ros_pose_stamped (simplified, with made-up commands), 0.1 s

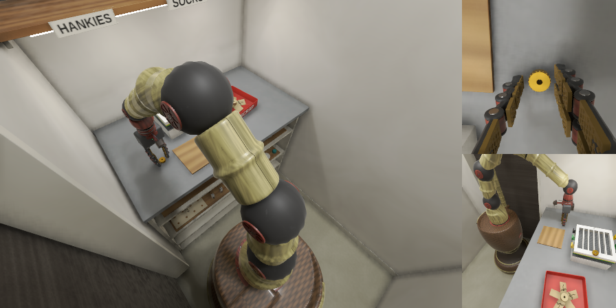R 604 59 829, 1 0 -100, -12 99 0, 40. Base. Camera 34 144 1512, 45 -39 -80, -65 -76 0
pose: {position: {x: 0.6042, y: 0.0593, z: 0.8287}, orientation: {x: -0.058, y: 0.998, z: -0.001, w: 0.003}}
gripper: {position: 0.0401}
base: {forward: 0.0000, left: 0.0000, turn_left: 0.000}

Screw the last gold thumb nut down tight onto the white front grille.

pose: {position: {x: 0.6030, y: 0.0592, z: 0.8231}, orientation: {x: -0.058, y: 0.998, z: -0.001, w: 0.004}}
base: {forward: -0.0002, left: 0.0000, turn_left: 0.000}
